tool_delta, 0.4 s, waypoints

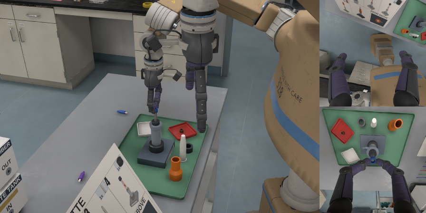R -28 645 1020, 0 100 0, -29 0 -96, 11, tips 0 -14 146, 0 14 147. L 60 367 596, 0 100 0, -7 0 100, 126, tips 0 75 146, 0 -74 147. Base. Camera 848, -1 53 85, 100 2 0

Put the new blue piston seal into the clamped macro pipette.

R500500510500500500489t500504499i500491497 L500500500
